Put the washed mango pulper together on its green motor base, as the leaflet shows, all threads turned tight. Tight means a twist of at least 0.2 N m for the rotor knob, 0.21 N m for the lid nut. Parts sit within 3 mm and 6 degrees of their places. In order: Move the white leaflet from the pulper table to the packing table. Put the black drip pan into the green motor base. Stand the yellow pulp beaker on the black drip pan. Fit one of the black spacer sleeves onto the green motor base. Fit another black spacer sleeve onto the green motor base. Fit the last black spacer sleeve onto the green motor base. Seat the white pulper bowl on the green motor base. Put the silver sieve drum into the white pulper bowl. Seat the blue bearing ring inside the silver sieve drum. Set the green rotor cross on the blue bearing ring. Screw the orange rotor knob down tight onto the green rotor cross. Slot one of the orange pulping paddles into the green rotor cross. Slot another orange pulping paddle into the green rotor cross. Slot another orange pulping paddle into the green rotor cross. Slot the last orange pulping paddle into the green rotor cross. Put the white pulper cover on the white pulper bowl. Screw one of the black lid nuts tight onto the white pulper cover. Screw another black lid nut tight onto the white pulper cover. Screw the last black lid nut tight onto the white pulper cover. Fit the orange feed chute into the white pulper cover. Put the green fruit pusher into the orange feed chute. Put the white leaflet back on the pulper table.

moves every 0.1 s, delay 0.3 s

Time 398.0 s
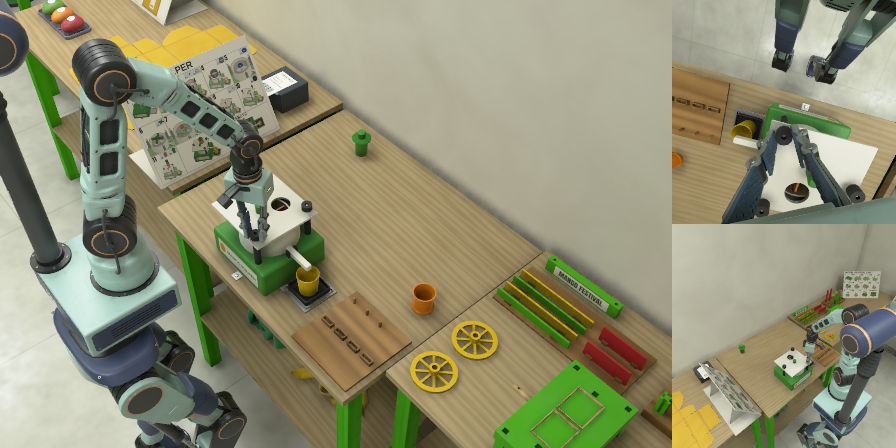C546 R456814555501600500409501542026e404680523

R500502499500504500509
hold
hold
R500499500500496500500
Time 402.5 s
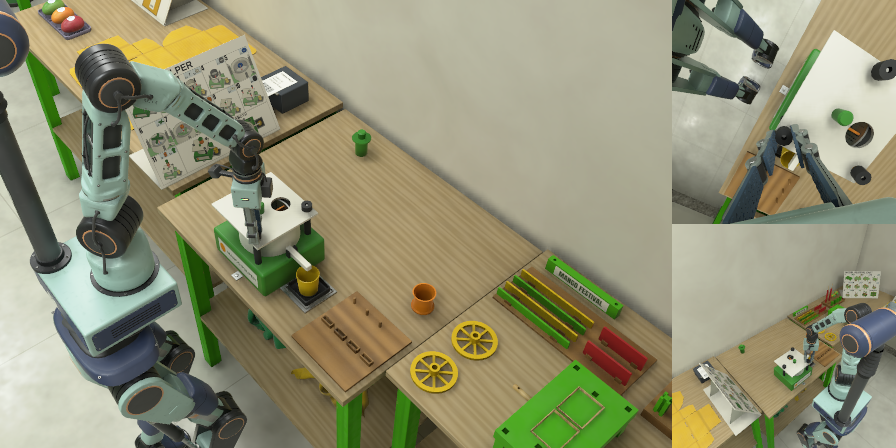C546 R456814555501600500519500598026e406680519

R500500500501560500500
R500500500501558499500
R500500499500558499500
R500500499501559499500
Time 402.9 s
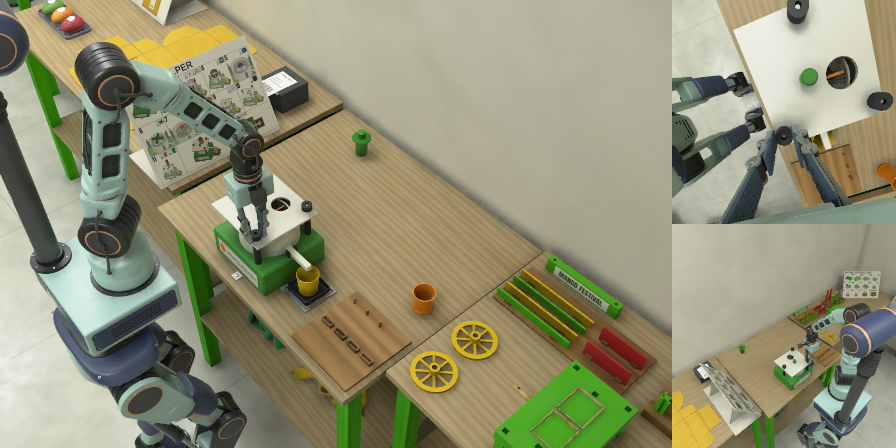C546 R456814555501600500588499548026e405680521

R500500499501559499500
R500500500500559500500
R500500500500559500500
R500500500500558500500
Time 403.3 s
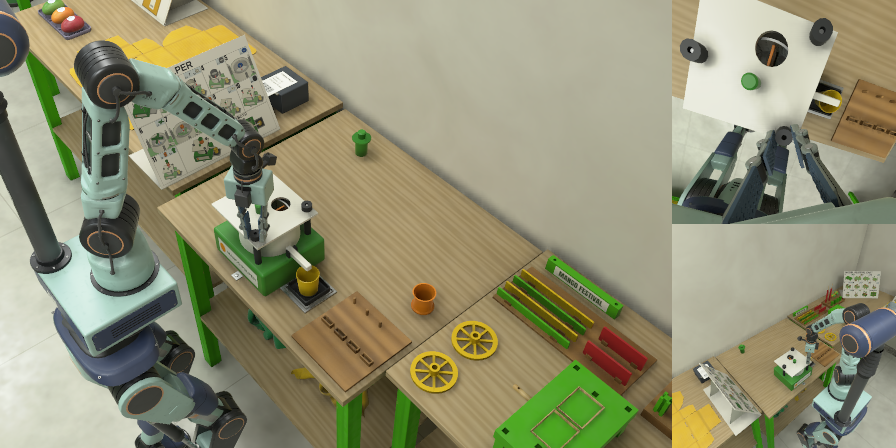C546 R456814555501600500593499463026e405680522

R500500500500558500500
R500500499501558500500
R500500499501559500500
R500500500500559500500
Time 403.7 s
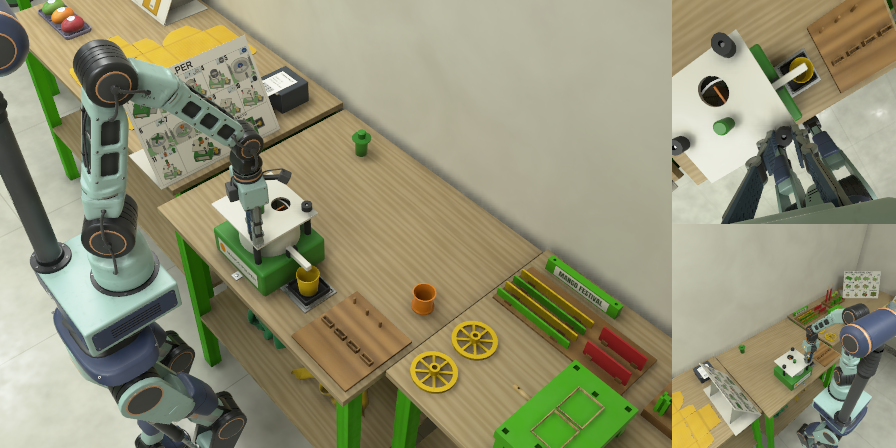C546 R456814555501600500530500405026e404680523

R500500500501559500500
R500500500501558499500e500500497
R500500500500559499500
R500500499501559499500
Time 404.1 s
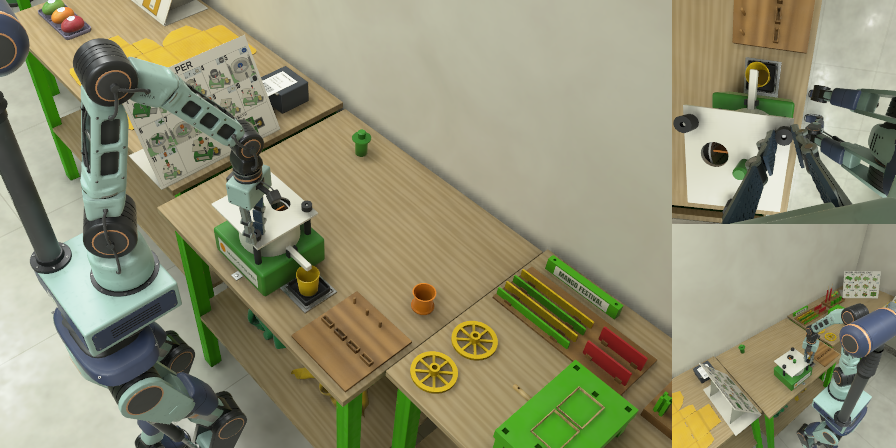C546 R456814555501600500445500416026e404680523

R500500499501559499500
R500500500501558499500
R500500500500558499500
R500500500500555499500
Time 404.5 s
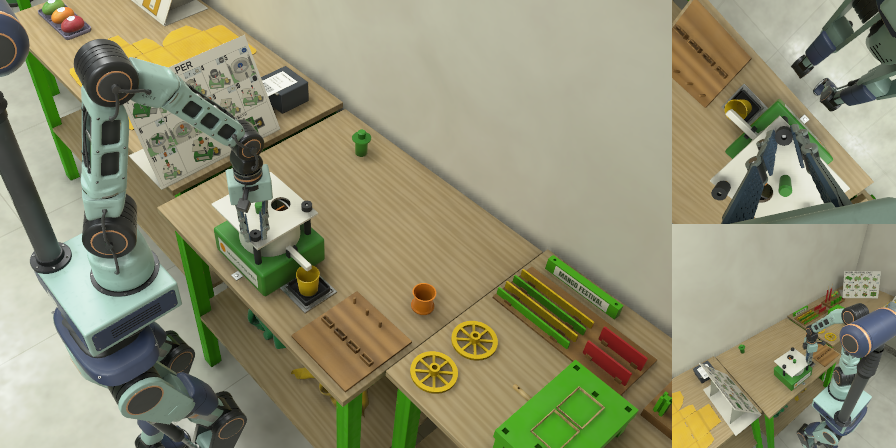C546 R456814555501600500401501489026e404680523

R500500500500536499500
R500500499500514500510
R500500499500503500509
hold
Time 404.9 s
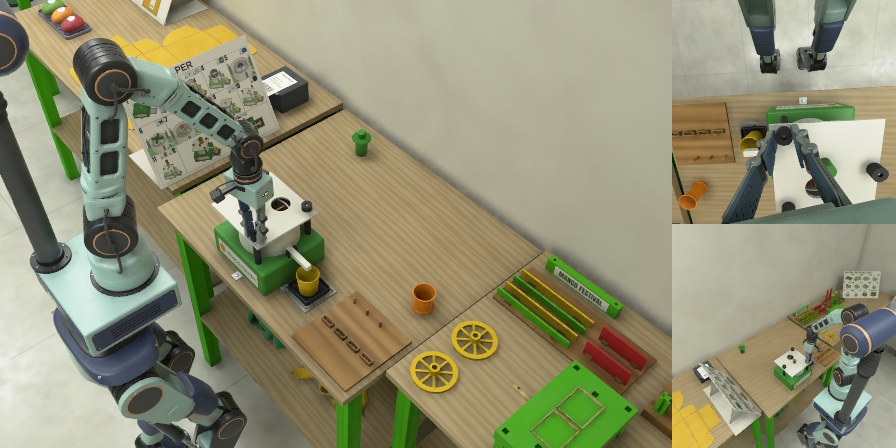C546 R456814555501600500427501568026e404680524

hold
R500500501500496499500
R500500501500475499500
R500500500500453500500
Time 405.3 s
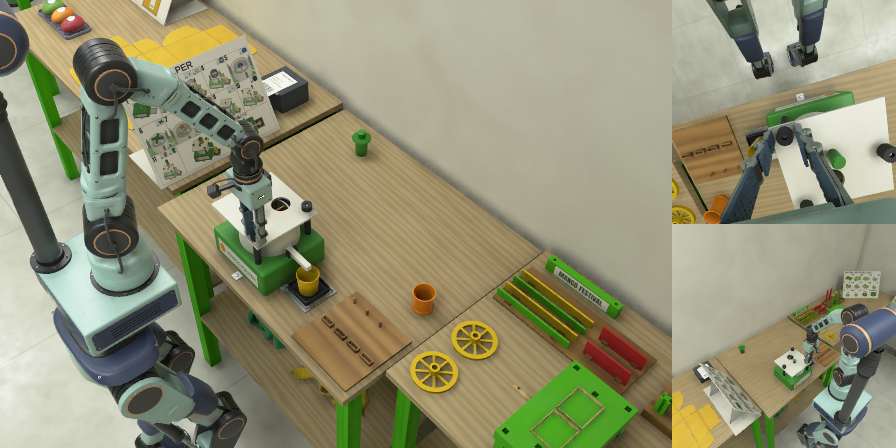C546 R456814555501600500436500577035e404680524

R500500500499443500500
R500500500499441500500
R500500500500441500500
R501500500500442500500
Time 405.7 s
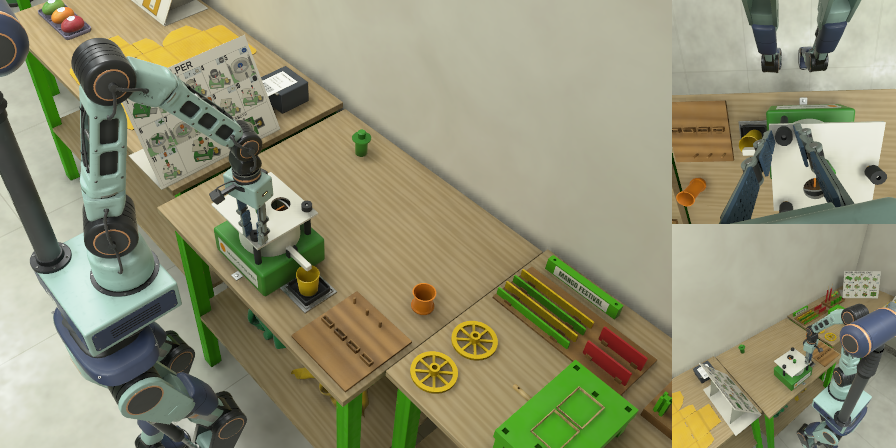C546 R456814555502600500413501549035e403680524

R500500500499441500500
R500500500499441500500
R500500500500441500500
R500500500500441501500
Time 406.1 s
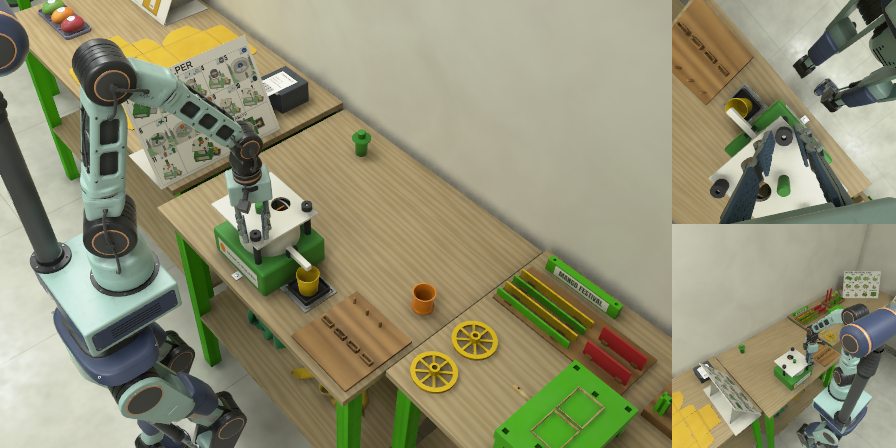C546 R456814555502600501406502465035e404680523

R500500500499442500500
R500500500499441500500
R500500500499441500500
R500500500500442500500
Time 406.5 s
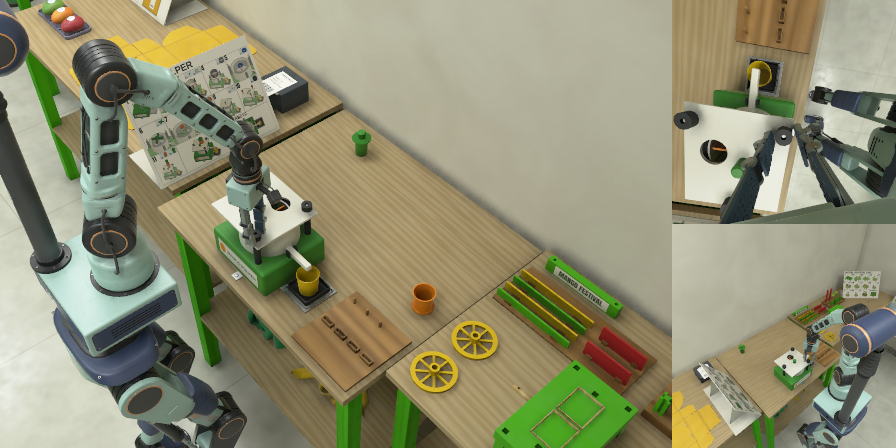C546 R456814555501600501468501405035e404680523

R500500500500442500500
R500500500499441500500e503500495
R500500500499441500500
R500500499500442500500
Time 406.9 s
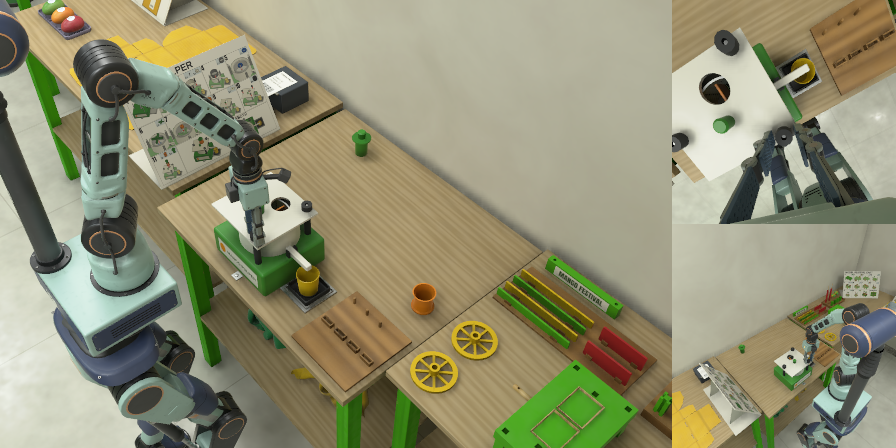C546 R456814555501600500553499415035e404680522

R499500500500441500500
R500500500499441500500
R500500500499442500500
R500500500500441500500
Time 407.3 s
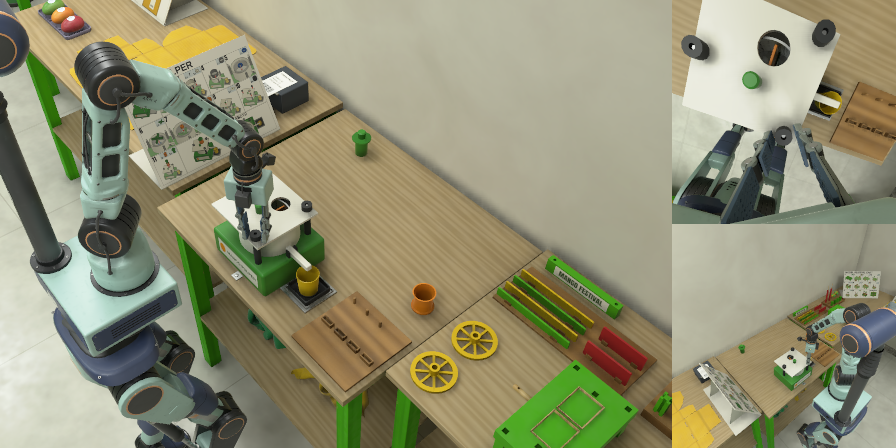C546 R456814555501600500599499487035e405680521

R500500500500441500500
R500500500499441500500
R500500500499441500500
R500500500500445500500
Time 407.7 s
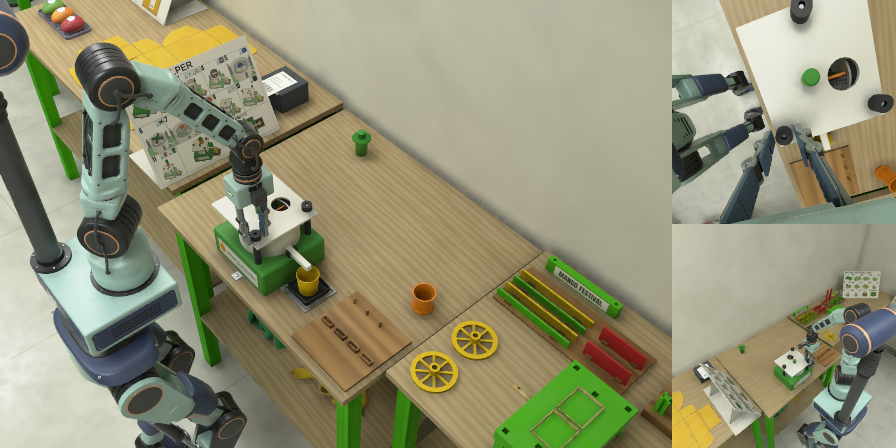C546 R456814555501600500573499568035e406680520

R500500500500464500500
R500500500500486500465
R500500500500497500500
hold
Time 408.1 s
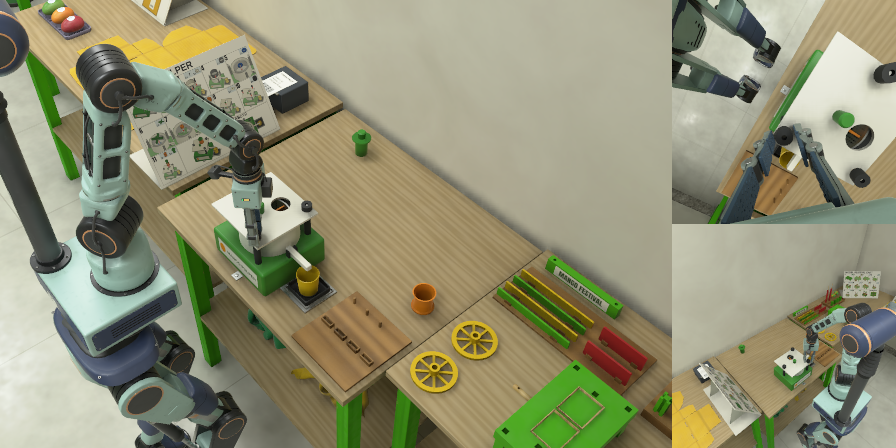C546 R456814555501600500496500600035e407680519

hold
hold
hold
hold
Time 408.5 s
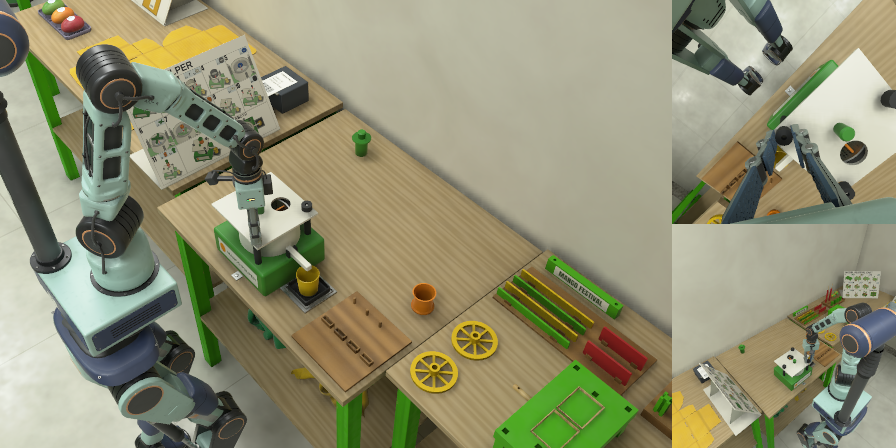C546 R456814555501600500482500598027e407680519

hold
R500500500500525500500
R500500500500549500500
R500500500501558500500
R500500500501559500500
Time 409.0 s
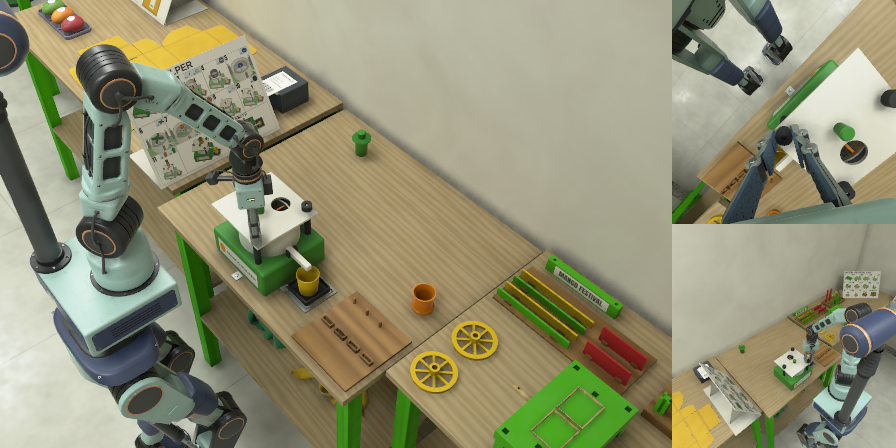C546 R456814555501600500482500598026e407680519

R500500500501558500500
R500500500501559500500
R500500500501559499500
R500500500501559499500
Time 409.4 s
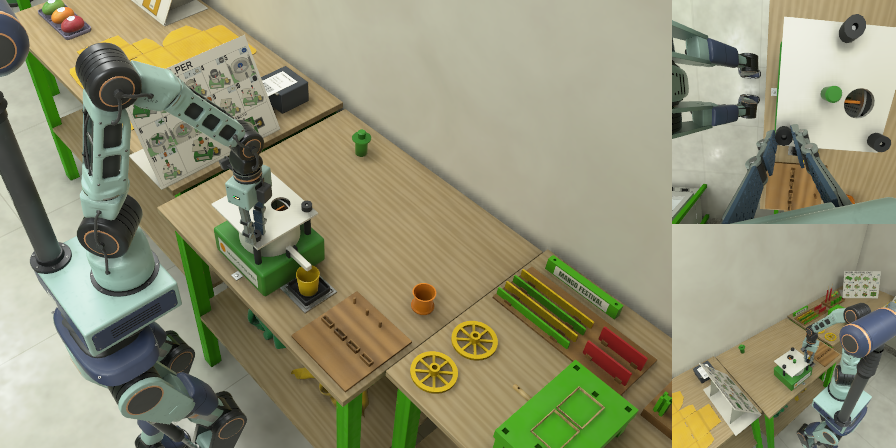C546 R456814555501600500558500581026e406680520

R500500499501559499500
R500500499501559499500
R500500500500559499500
R500500500500558500500
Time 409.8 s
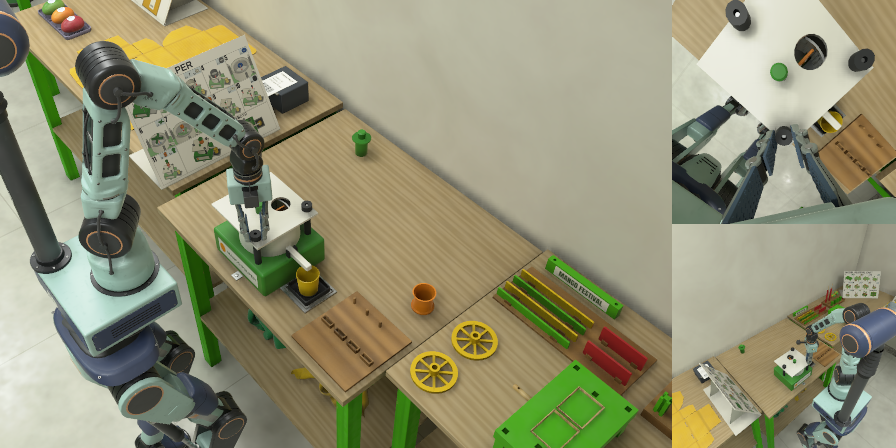C546 R456814555501600500600499506026e406680521

R500500500500559500500
R500500500500559500500
R500500499500559500500
R500500499500559500500e500500498
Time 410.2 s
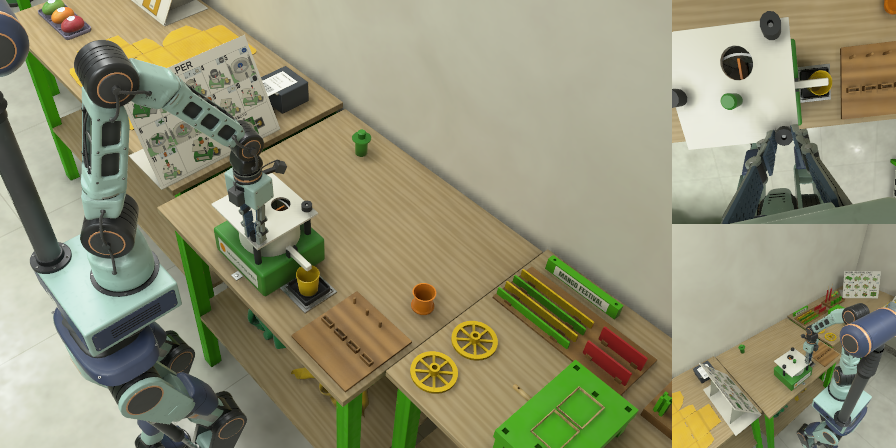C546 R456814555501600500568499427026e405680522

R500500500501559500500
R500500500501559499500
R500500500501559499500
R500500500501560499500
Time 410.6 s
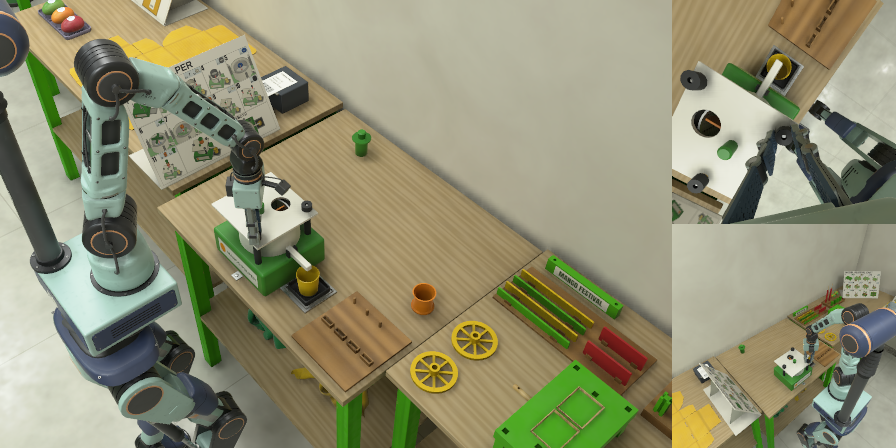C546 R456814555501600500487500401026e405680523

R500500499501559499500
R500500499501559499500
R500500499501559499500
R500500500501559499500
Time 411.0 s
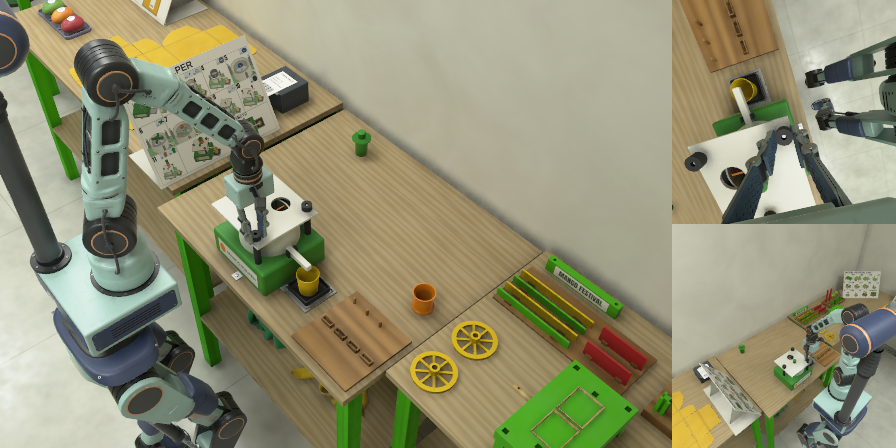C546 R456814555501600500415501447026e405680523

R500500500500559499500
R500500500500555499500
R500500499500536499500
R500500499500514499510
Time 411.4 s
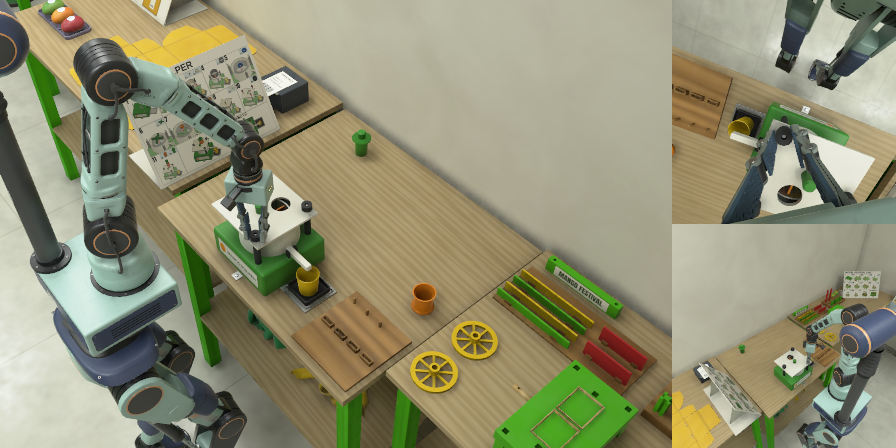C546 R456814555501600500405501532026e404680524

R500500499500503500509
R500500500
hold
R500500501500496499500
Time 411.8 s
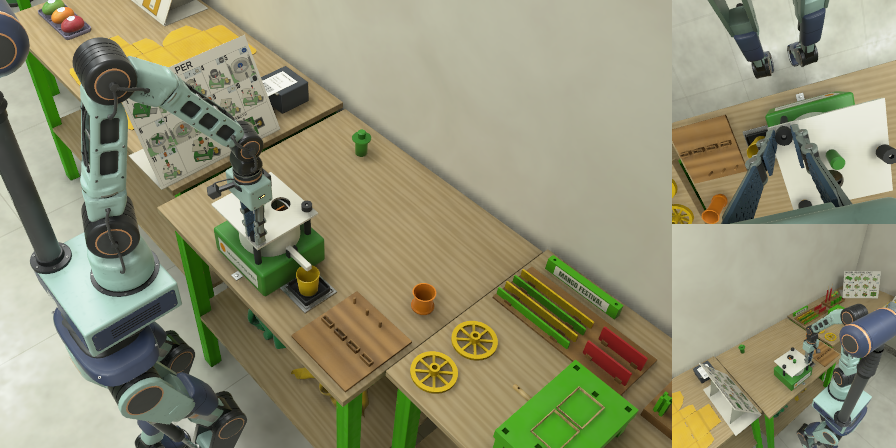C546 R456814555501600500436501577028e404680524

R500500500500476499500
R500500500499453500500
R500500500499443500500
R500500500500442500500
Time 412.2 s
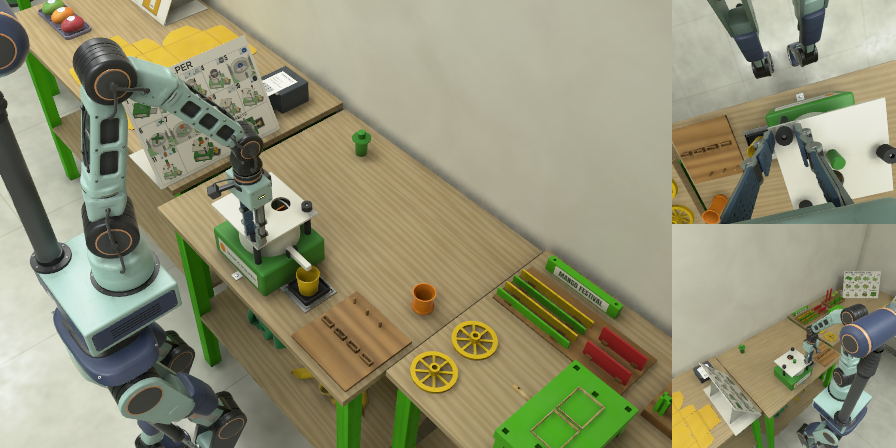C546 R456814555501600500434501575035e403680524

R500500500500441500500
R500500500499441500500
R500500500499441500500
R500500500500442500500
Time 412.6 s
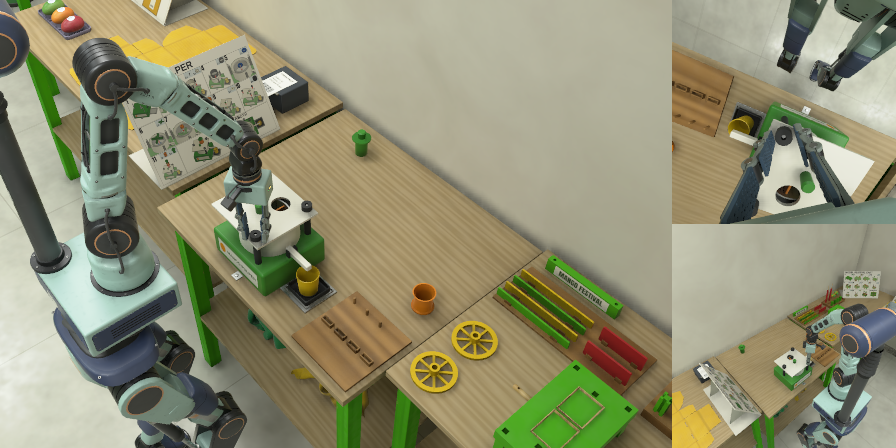C546 R456814555502600500400502508035e404680524

R500500500500441500500e503500496
R500500500499442500500
R501500500499441500500
R500500500499441500500
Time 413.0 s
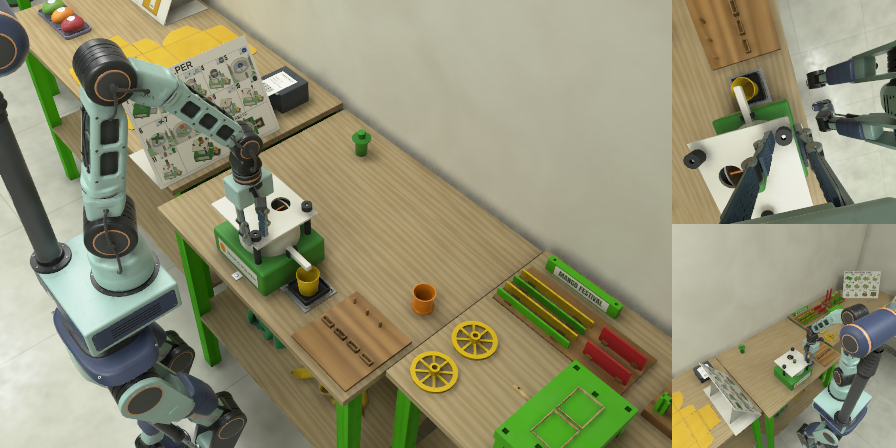C546 R456814555502600500431501428035e404680523

R500500500499441501500
R500500500500441501500
R500500500500441500500
R499500499500442500500
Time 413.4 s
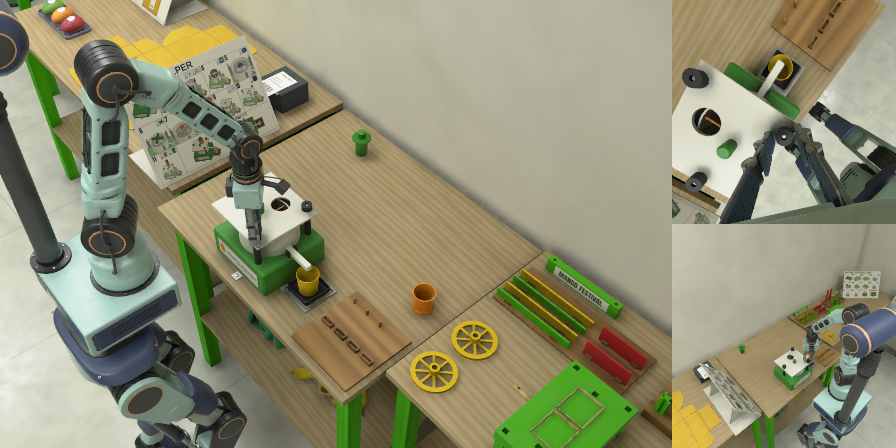C546 R456814555502600500512500401035e405680522

R500500500499442500500
R501500500499441500500
R500500500500440500500
R499500500500441500500
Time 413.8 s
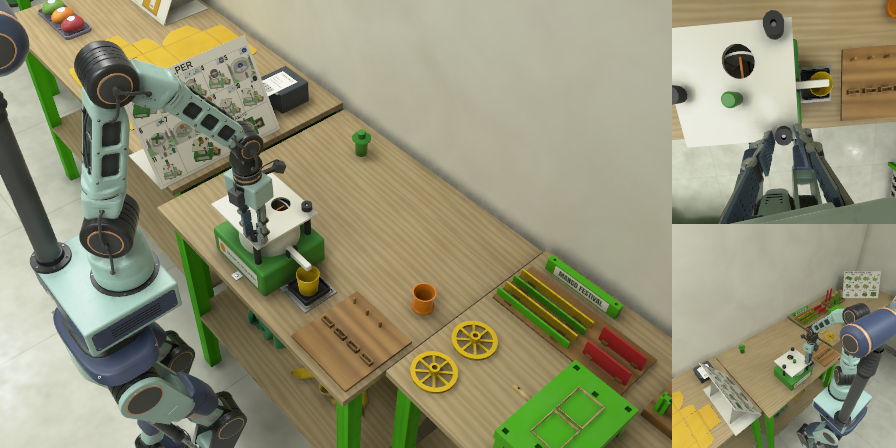C546 R456814555501600500584499446035e405680522

R500500500499441500500
R500500500499441500500e502501495
R500500500500441500500
R500500499500441500500
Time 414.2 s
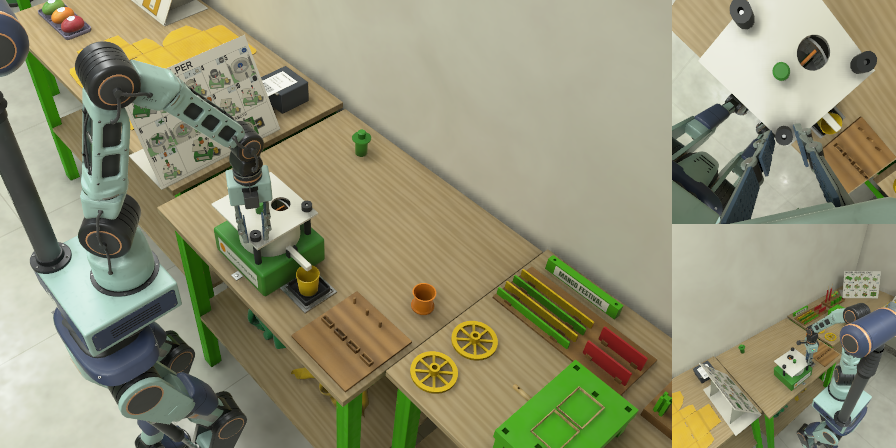C546 R456814555501600500595499531035e406680521

R500500500500442500500
R500500500500446500500
R500500500500464500500
R500500500500485500465
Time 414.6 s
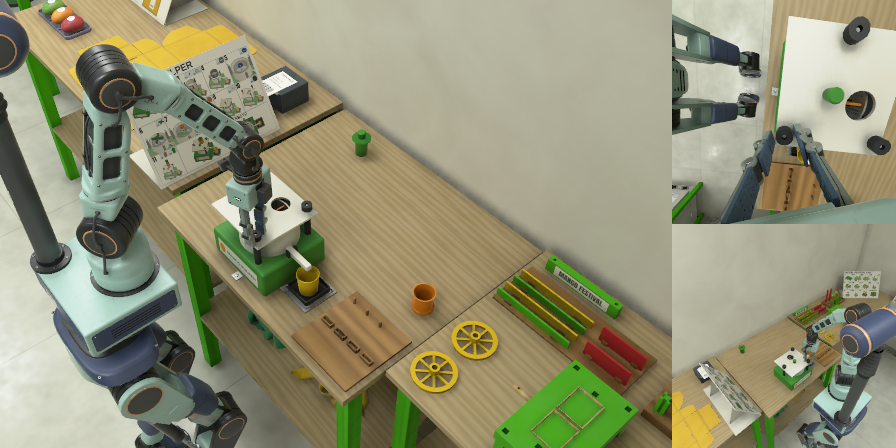C546 R456814555501600500536499593035e406681519

hold
hold
hold
hold
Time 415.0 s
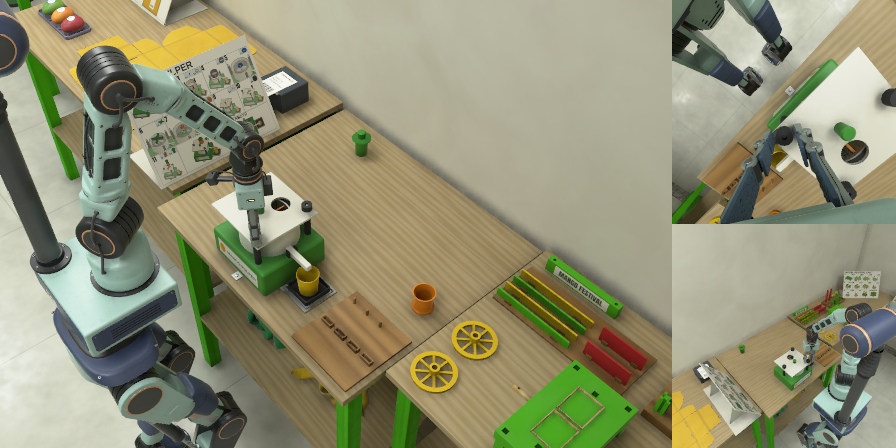C546 R456814555501600500483500598035e407681518

hold
hold
hold
R500500500500523500500
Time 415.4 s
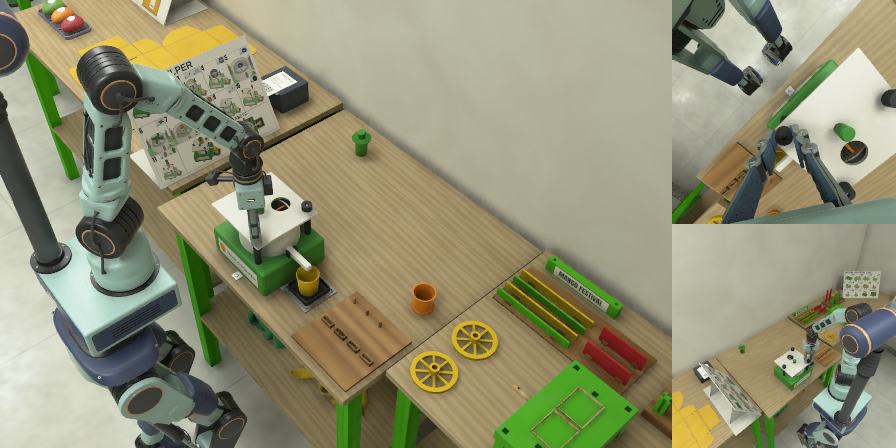C546 R456814555501600500482500598026e407681518

R500500500500547500500
R500500500500555500500
R500500500500555500500
R500500500500556500500
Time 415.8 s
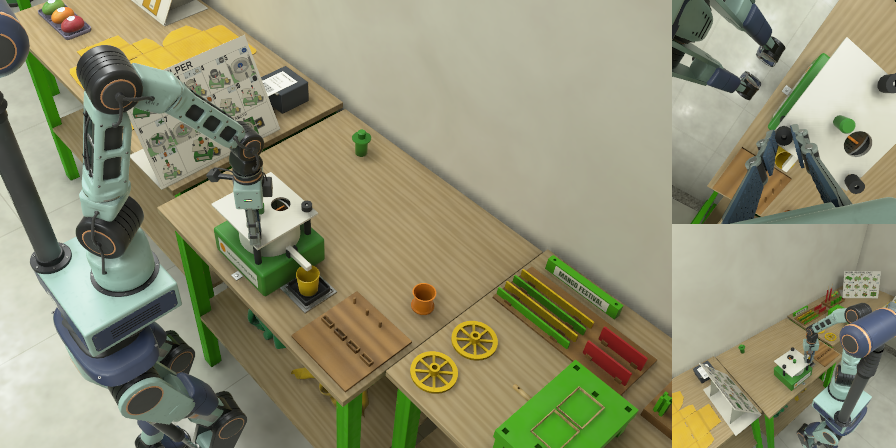C546 R456814555501600500506500600026e407681519

R500500500501556500500
R500500500501555500500
R500500500500556500500
R500500500500555499500
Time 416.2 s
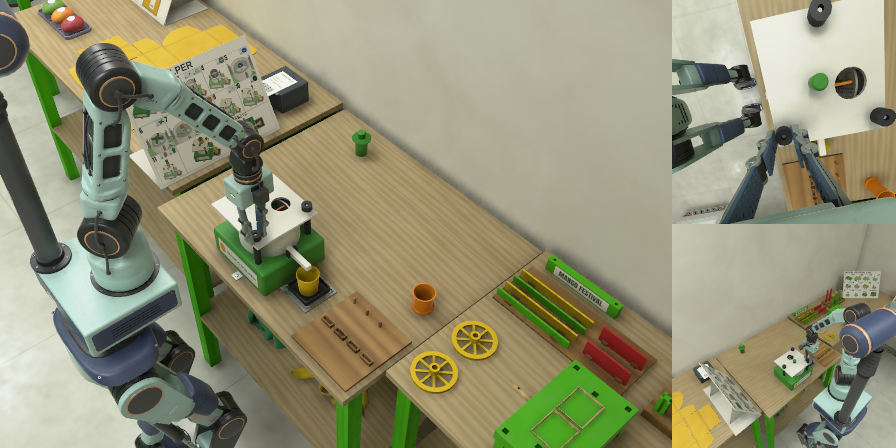C546 R456814555501600500578499563026e406681520

R500500500501555499500
R500500500501556499500
R500500500500556499500
R500500500500555500500
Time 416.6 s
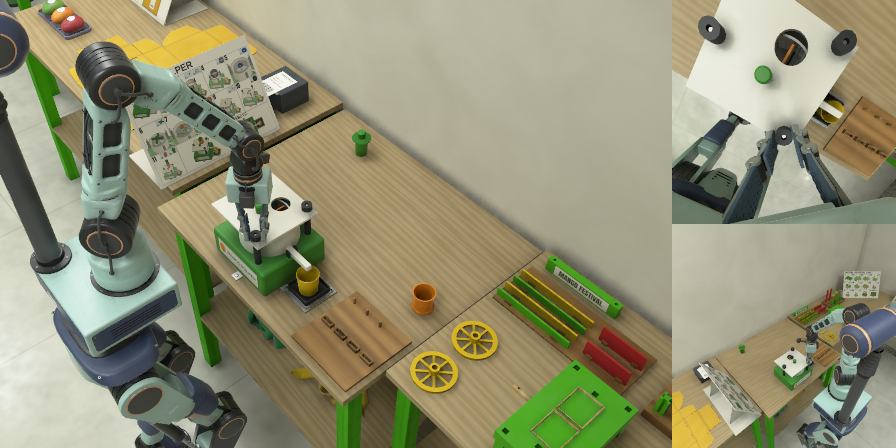C546 R456815555501600500599499485026e406681521

R500500500500555500500
R500500500500556500500
R500500500500556499500
R500500500500555499500
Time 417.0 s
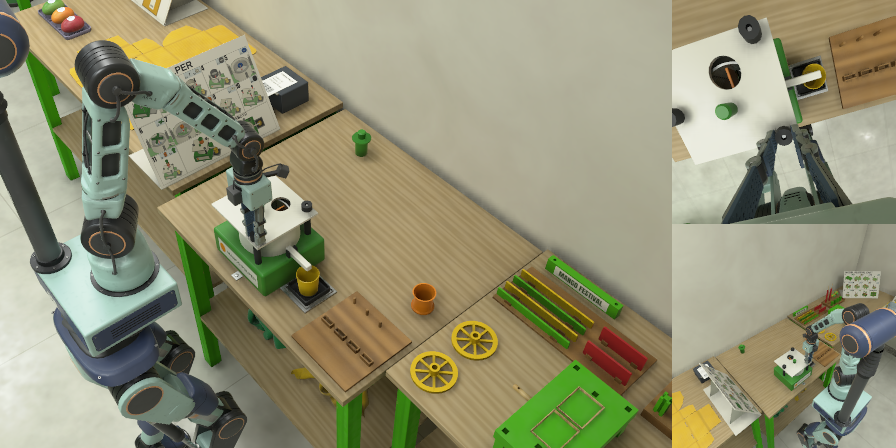C546 R456815555501600500555499416026e405680522

R500500499501555500500
R500500499501556500500
R500500499501556499500e500499498
R500500500501555499500
